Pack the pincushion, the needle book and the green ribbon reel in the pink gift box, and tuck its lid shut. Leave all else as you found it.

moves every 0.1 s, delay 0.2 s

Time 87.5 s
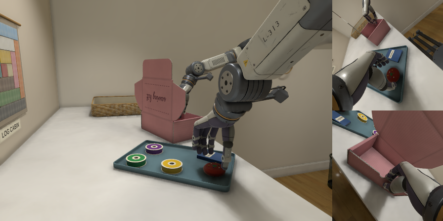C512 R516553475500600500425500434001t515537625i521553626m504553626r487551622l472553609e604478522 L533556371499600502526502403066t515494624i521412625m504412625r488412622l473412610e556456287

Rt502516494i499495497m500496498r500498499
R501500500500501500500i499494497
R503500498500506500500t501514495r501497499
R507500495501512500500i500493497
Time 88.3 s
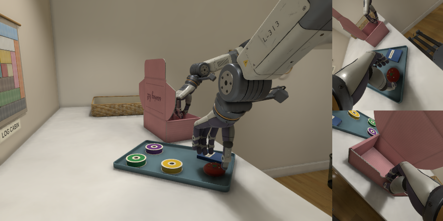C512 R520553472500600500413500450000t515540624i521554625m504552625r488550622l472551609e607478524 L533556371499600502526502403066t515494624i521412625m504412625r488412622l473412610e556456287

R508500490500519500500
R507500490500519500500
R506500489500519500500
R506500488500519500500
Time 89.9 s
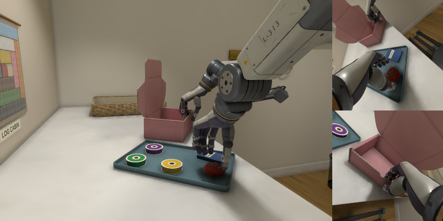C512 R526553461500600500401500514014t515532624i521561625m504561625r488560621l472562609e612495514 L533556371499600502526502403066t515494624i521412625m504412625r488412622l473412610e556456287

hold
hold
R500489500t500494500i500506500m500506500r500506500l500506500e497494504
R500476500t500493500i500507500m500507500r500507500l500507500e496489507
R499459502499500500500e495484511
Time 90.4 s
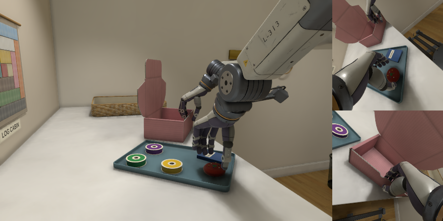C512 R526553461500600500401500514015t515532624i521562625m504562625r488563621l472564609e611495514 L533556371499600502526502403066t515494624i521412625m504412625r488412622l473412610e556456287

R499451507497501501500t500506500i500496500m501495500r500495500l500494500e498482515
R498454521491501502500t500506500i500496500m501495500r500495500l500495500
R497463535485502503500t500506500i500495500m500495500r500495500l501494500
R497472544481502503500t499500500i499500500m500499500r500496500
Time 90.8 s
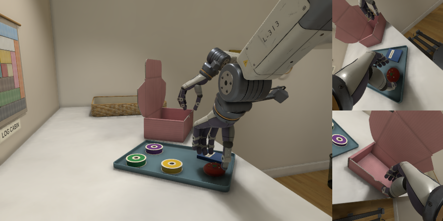C512 R525536463499600497401499515021t515529624i521565625m504565626r488565622l472567610e612487520 L533556371499600502526502403066t515494624i521412625m504412625r488412622l473412610e556456287

R497477546480502503500t500504499i500498500m500498500
R496480545480503504500t500502500i500497500m500497500l500499500
R495479545480503504500t500504499i500497499m500498499
R496480544480503504500t500498501i500499500m500499500
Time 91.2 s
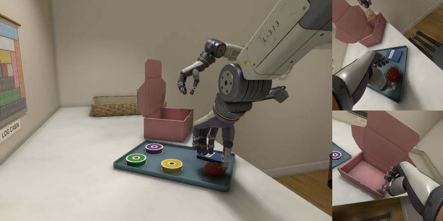C512 R524524481493595468402499519012t515534624i521562625m504561625r488560622l473563609e625480531 L533556371499600502526502403066t515494624i521412625m504412625r488412622l473412610e556456287

R496479545480503504500t500504499i500498499m500498499
R496480546480503504500t500498500i500502500m500501500
R495480545480503504500t500499500i500500501m500500501
R490481540481502504500i500500501m500501501
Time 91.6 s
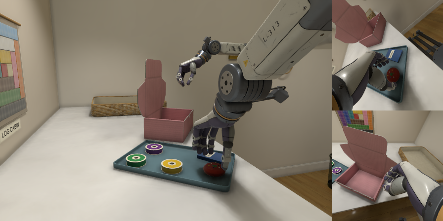C512 R522516496487584447402499522009t515536624i521560625m504559625r488560622l473562609e634475536 L533556371499600502526502403066t515494624i521412625m504412625r488412622l473412610e556456287

R482484533482502504500
R467490517488501503500
R455497501494501501500e456506485
R456500491498500500500e456501485
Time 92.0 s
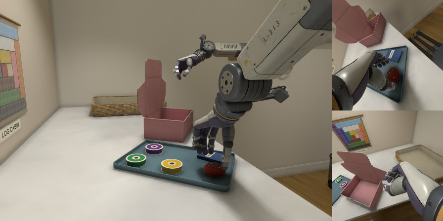C512 R517508511481567428403500526011t515534624i521560626m504560626r488560622l473562609e629477534 L533556371499600502526502403066t515494624i521412625m504412625r488412622l473412610e556456287

R468502490
R483501494
R495501498
hold
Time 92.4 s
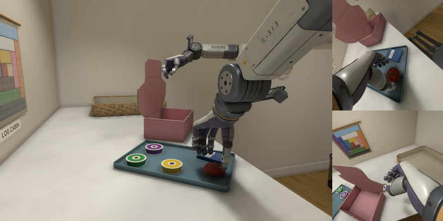C512 R500508508481564426403500525011t515534624i521560626m504560626r488560622l473562609e615478529 L533556371499600502526502403066t515494624i521412625m504412625r488412622l473412610e556456287

hold
hold
L500501499
L500503499
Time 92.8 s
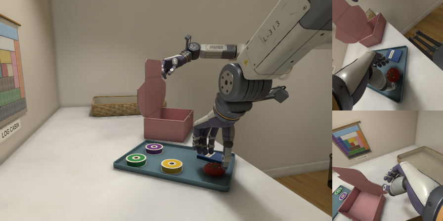C512 R500508509480564426403500526011t515534624i521560626m504560626r488560622l473562609e615478529 L533556371499600502526502403066t515494624i521412625m504412625r488412622l473412610e556456287

L500505499
L500505500
L500505499
L500505498
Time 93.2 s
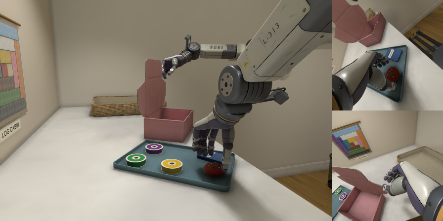C512 R501508509480564426403500526011t515534624i521560626m504560626r488560622l473562609e615478529 L533558371499600502526502403066t515494624i521412625m504412625r488412622l473412610e556457287

L500506498
L500506499
L500506500
L500506500
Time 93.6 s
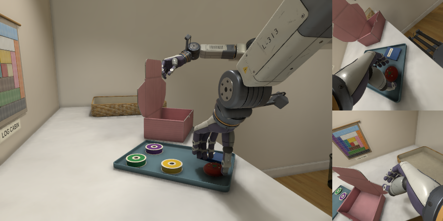C512 R500508508480565426403500526011t515534624i521560626m504560626r488560622l473562609e615478529 L533560370499600502526502403066t515494624i521412625m504412625r488412622l473412610e555458288

L500506500
L500505500
L500505501
L500506501
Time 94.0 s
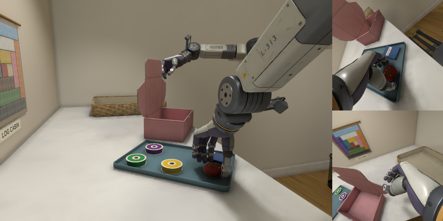C512 R500508509480565426403500526011t515534624i521560626m504560626r488560622l473562609e615478529 L533562370499600502526502403066t515494624i521412625m504412625r488412622l473412610e555459288

L500506500
L500500500
L500500499
hold
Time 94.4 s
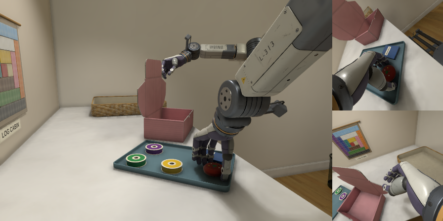C512 R501508509480564426403500526011t515534624i521560626m504560626r488560622l473562609e615478529 L533563371499600502526502403067t515495624i521412625m504412625r488412622l473412610e555460289

hold
hold
hold
hold
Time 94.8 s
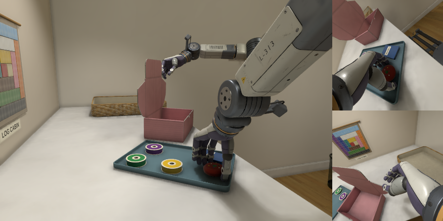C512 R500508508480565426403500526011t515534624i521560626m504560626r488560622l473562609e615478529 L533563371499600502526502403067t515494624i521412625m504412625r488412622l473412610e555460289

L499500499
L499499499t500493500i500507500m500506500r500506500l500503500
L499499499500501500500t500487500i500513500m500512500r500512500l500509500
Lt500488500i500513500m500512500r500512500
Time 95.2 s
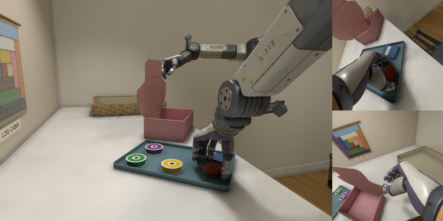C512 R500508508480565426403500526011t515534624i521560626m504560626r488560622l473562609e615478529 L533563370499600502526502403059t515491624i521417625m504416625r488415622l473415610e555460289

Lt500499500i500501500m500501500r500506500l499505498
Lt500495500i499500500
Lt500492499
Li500504499m500502499r500501500l500501500
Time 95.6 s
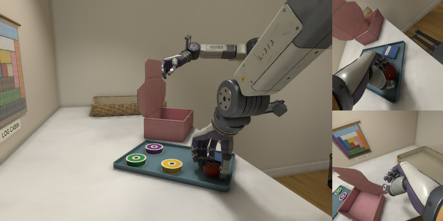C512 R500508509480564426403500526011t515534624i521560626m504560626r488560622l473562609e615478529 L533563370499600502525502403052t515487624i521421625m504420626r488424622l472422609e554459289

Li500506499m500504499r500502500l500502500
hold
Li500505500
Lt501493500r500501500
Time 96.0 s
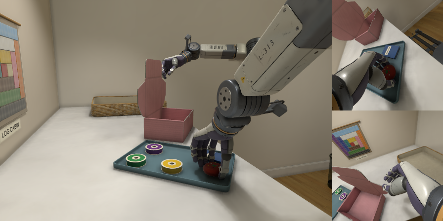C512 R500508509480565426403500526011t515534624i521560626m504560626r488560622l473562609e615478529 L533563370499600502525502403050t515486624i521421625m504420625r488426622l472424609e554459289

hold
L500494500
L500484500
L498473505500499500500
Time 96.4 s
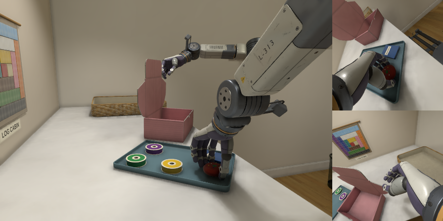C512 R500508509480565426403500526011t515534624i521560626m504560626r488560622l473562609e615478529 L533562370499600502525502403050t515486625i521421625m504420625r488427622l472424609e555459289

L496467515500497500500
L491466528500494500500
L486472539500492500500
L482477548500491500500
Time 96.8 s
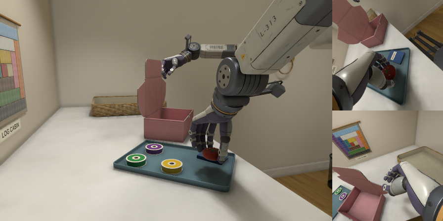C512 R501508508480565426403500526011t515534624i521560626m504560626r488560622l473562609e615478529 L531550376499600502529502404050t515486625i521421625m504420625r488427622l472424609e556456287

L481481550500490500500
L481484551500490500500
L481487552500489500500e473524536
L481492553501489500500e473524542
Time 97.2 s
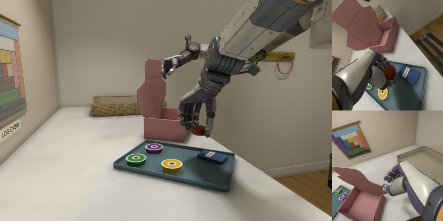C512 R500508508480565426403500526011t515534624i521560626m504560626r488560622l473562609e615478529 L523541398500600501543501410050t515486625i521421625m504420625r488427622l472424609e547464297

L481497554501489500500
L481500554500490500500
L480501554500490501500
L481501553500489501500
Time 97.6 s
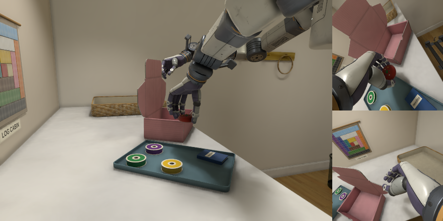C512 R500508508480565426403500526011t515534624i521560626m504560626r488560622l473562609e615478529 L516540418500600502555501417050t515486625i521421625m504420625r488427622l472424609e537475315

L481502552500489501500
L484501545500491501500
L488501535500493500500
L492500522500495500500
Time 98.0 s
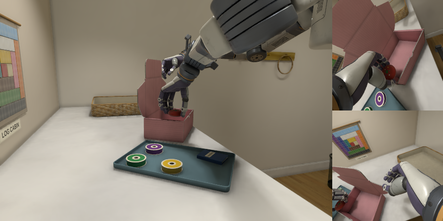C512 R500508509480565426403500526011t515534624i521560626m504560626r488560622l473562609e615478529 L508541440499600501568501426050t515486625i521421625m504420625r488427622l472424609e532482337

hold
L499500501
hold
hold
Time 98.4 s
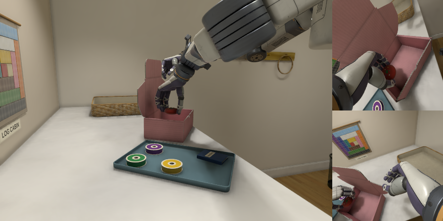C512 R500508509480565426403500526011t515534624i521560626m504560626r488560622l473562609e615478529 L506541444499600501570501429050t515486625i521421625m504420625r488427622l472424609e531484343

L500510500e501501500
L499521500e503505501
L500533499e507511503
L500539499e509515505
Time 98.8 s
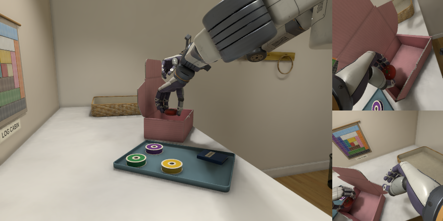C512 R500508509480564426403500526011t515534624i521560626m504560626r488560622l473562609e615478529 L506546444499600501570501429050t515486625i521421625m504420625r488427622l472424609e532485344

L500537500
L500529500
L500521500t499493499m500502500
L501515499t499495499i500503500m500501500
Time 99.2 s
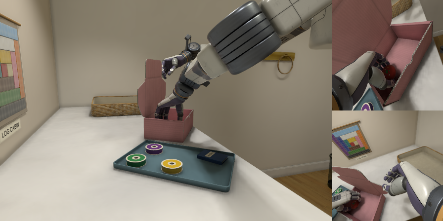C512 R500508508480565426403500526011t515534624i521560626m504560626r488560622l473562609e615478529 L506559444499600501570501428050t515486625i521421625m504420625r488427622l472424609e535490346

L500507500t500498500i500501500
Lt501501500i500499500m500499500r500499500l500499500
Lt501503500i500497500m500497500r500496500l500496500
Lt500505500i500495500m500495500r500494500l500494500
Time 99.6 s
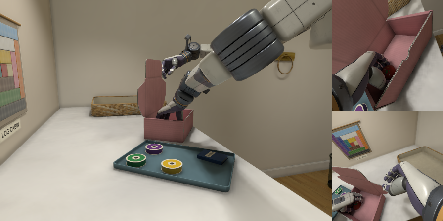C512 R500508508480565426403500526011t515534624i521560626m504560626r488560622l473562609e615478529 L506563444499600501570501428052t515487624i521420625m504419625r488426622l472424609e537492347

Lt500505500i500495500r500489500l500489500
Li500497500
L500501500t500501500
hold
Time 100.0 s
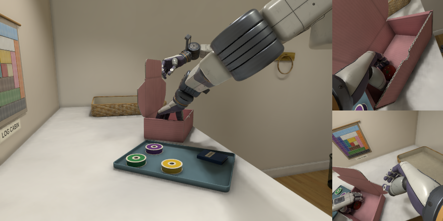C512 R500508509480565426403500526011t515534624i521560626m504560626r488560622l473562609e615478529 L506563444499600501570501428062t515492624i521415625m504415625r488416622l472412609e537492347

hold
hold
L500489500
L500476500
L499460500e489483492
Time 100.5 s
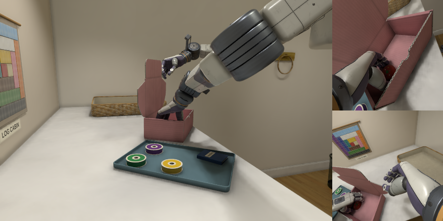C512 R500508509480565426403500526011t515534624i521560626m504560626r488560622l473562609e615478529 L506563444499600501570501428062t515492624i521415625m504415625r488414622l472412609e536492346

L500452499e487479491
L502453495e489480488
L507464488500499500500t500505500i500494500m500494500r500494500l500496499e494486484
L514479475500498500500t500514500i500487500m500486500r500487500l500489496e501492473
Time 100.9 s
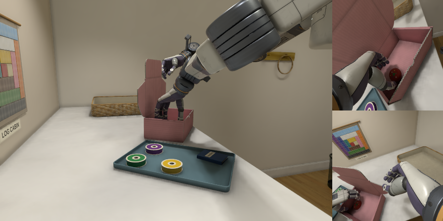C512 R500508509480564426403500526011t515534624i521560626m504560626r488560622l473562609e615478529 L506544443499600501570502429062t515492624i521415625m504415625r488414622l472412609e532485343

L521492462500496500500i500488500r500488500e509497463
L525500453500495500500e514497456
L527501450500495500500t500502500
L528502449500496499500
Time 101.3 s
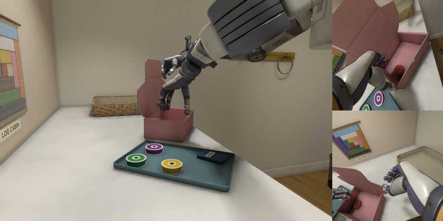C512 R500508509480564426403500526011t515534624i521560626m504560626r488560622l473562609e615478529 L514539430498600502573502432089t515505624i521401626m504402625r488401622l472401605e535482329

L528503450500496499500
L527508452499496499500
L526515453499495500500
L523526457500496500500
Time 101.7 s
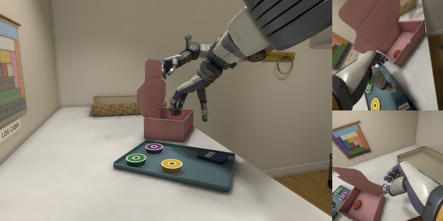C512 R500508509480564426403500526011t515534624i521560626m504560626r488560622l473562609e615478529 L525540409498600502577502437089t515506625i521401626m504401625r488401622l472401605e543479310

L520533463500497500500
L515532473500498499500e515498485
L510524482500498499500
L504514491
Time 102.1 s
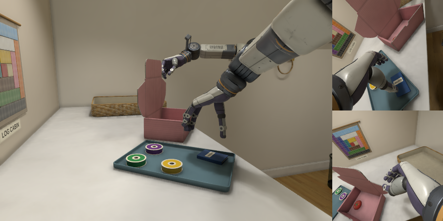C512 R501508508480564426403500526011t515534624i521560626m504560626r488560622l473562609e615478529 L533552394498600502580502440089t515506625i521401626m504401625r488401622l472401605e553478299

hold
hold
hold
hold
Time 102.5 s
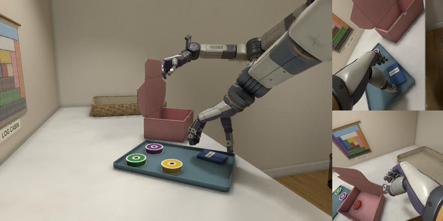C512 R500508509480565426403500526011t515534624i521560626m504560626r488560622l473562609e615478529 L534555392499600502581502441089t515506625i521401626m504401625r488401622l472401605e554478298

L500508500
L501516501
L501520501
L500518500
L500512499
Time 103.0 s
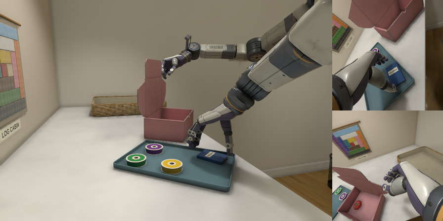C512 R500508509480565426403500526011t515534624i521560626m504560626r488560622l473562609e615478529 L535560392499600502581502441089t515506625i521401626m504401625r488401622l472401605e554480299

hold
hold
Lt500495500i500506500m500506500r500505500l500503502
Lt500489500i500512500m500512500r500511500l500508504
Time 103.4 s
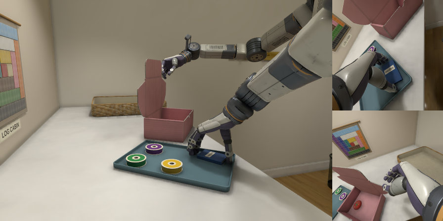C512 R500508508480565426403500526011t515534624i521560626m504560626r488560622l473562609e615478529 L535563392499600502581502441089t515506625i521401626m504401625r488401622l472401605e555482300

Lt500489500i500511500m500512500r500511500l501510504
Lt500490500i500509500m500506500r500510500l500510502
Lt500498500i500499500m500499500r500504500l500504501
Lt500493501i500501500m500500499r500500499l500501500
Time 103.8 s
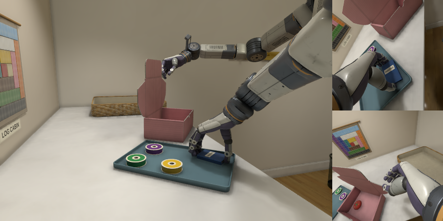C512 R500508509480565426403500526011t515534624i521560626m504560626r488560622l473562609e615478529 L535563392499600502581502441073t515499624i521411625m504411625r488412622l472410609e555482300

Lt500490501i500502500m500501500
Lt499491501
Li500505500m500503500r500502501l500501500
Lt499492500m500504500
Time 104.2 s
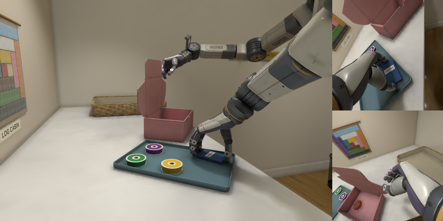C512 R500508509480565426403500526011t515534624i521560626m504560626r488560622l473562609e615478529 L535563392499600502581502441072t516497625i521410625m504410625r487411621l472413609e555482300

hold
Lm500503500r500501500
L500495500
L500485500
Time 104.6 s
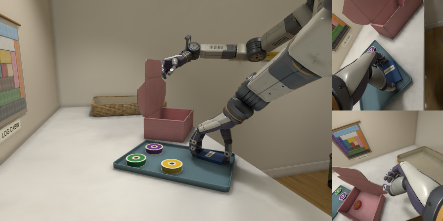C512 R500508509480565426403500526011t515534624i521560626m504560626r488560622l473562609e615478529 L535563392499600502581502441072t515498625i521411625m504411625r487412622l472414609e555482300

L498475505500499500500
L496468513
L492468525500497500500e484502516
L489474538499495500500e479513530
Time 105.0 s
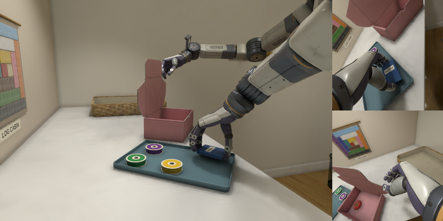C512 R500508508480565426403500526011t515534624i521560626m504560626r488560622l473562609e615478529 L534556393499600502581502442072t515498625i521411625m504411625r487411622l472414609e553480299

L487480547499494500500e478521542
L485483549500494500500e479521546
L485484549500494500500
L485484550500494500500
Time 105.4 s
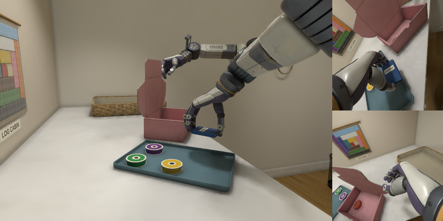C512 R500508509480565426403500526011t515534624i521560626m504560626r488560622l473562609e615478529 L530546408499600501585502447072t515498625i521411625m504411625r487411622l472414609e545486314

L486487550500494501500
L485492551500494501500
L485496552500493500500e491508557
L485499551500493500500e493504556
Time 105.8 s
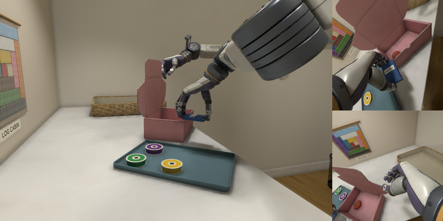C512 R500508508480565426403500526011t515534624i521560626m504560626r488560622l473562609e615478529 L523540432499600501590502456072t515498625i521411625m504411625r487411622l472414609e539493337

L485501552500494501500
L485502552500494501500
L485501552501494500500
L485501550501494500500
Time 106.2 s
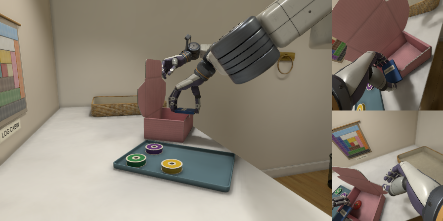C512 R500508509480565426403500526011t515534624i521560626m504560626r488560622l473562609e615478529 L518540450499600500593501463072t515498625i521411625m504411625r487411622l472414609e538494360

L487501544501494501500
L490501534500495501500e505492538
L493500520
L496500509
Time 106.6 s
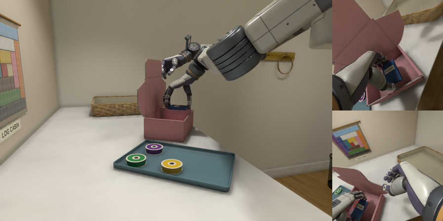C512 R500508509480565426403500526011t515534624i521560626m504560626r488560622l473562609e615478529 L512541471499600500596501472072t515498625i521411625m504411625r487411622l472414609e541492380

hold
hold
hold
L500510500
